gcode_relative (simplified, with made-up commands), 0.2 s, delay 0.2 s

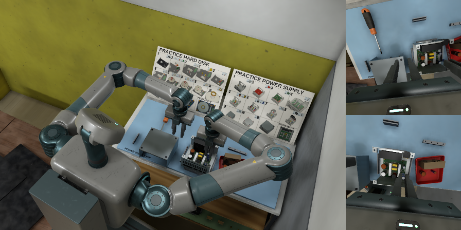R 499 -251 123, 0 -2 -100, 13 -99 2, 11. L 514 -75 143, 0 0 -100, 12 -99 0, 32. Base. Camera -365 -507 1496, 55 29 -78, 51 -86 4

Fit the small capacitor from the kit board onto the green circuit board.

T1 G91 G1 X0.5 Y-0.1 Z-11.6 A-0.2 B0.1 C0.0 S7.7
